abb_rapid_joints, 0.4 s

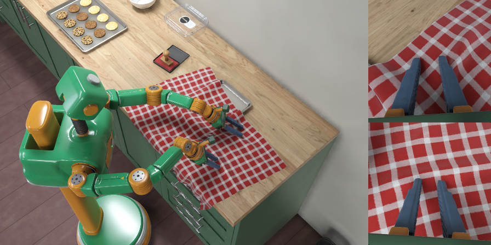R joints 101 4 -97 60 -101 63 45, 546 17 926, 55 16 -82, 28 -96 -1, 24. L joints 77 25 -61 57 -136 56 28, 639 178 925, 78 -3 -63, -5 -100 0, 28. Torso joints 713. Camera 519 -808 2439, -6 55 -83, 100 8 -2
T_ROB_R: MoveAbsJ [100.8,4.0,-97.0,60.2,-101.5,63.4,45.3], vmax, fine, tool0;
T_ROB_R: g_MoveTo 24.1;
T_ROB_L: MoveAbsJ [76.9,24.8,-60.7,57.2,-135.8,56.3,28.4], vmax, fine, tool0;
T_ROB_L: g_MoveTo 28.1;
Set_torso [712.9];

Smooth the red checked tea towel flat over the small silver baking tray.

T_ROB_R: MoveAbsJ [99.8,2.6,-97.2,57.2,-102.1,61.7,43.5], vmax, fine, tool0;
T_ROB_L: MoveAbsJ [77.1,22.9,-60.8,51.1,-136.6,52.1,27.0], vmax, fine, tool0;
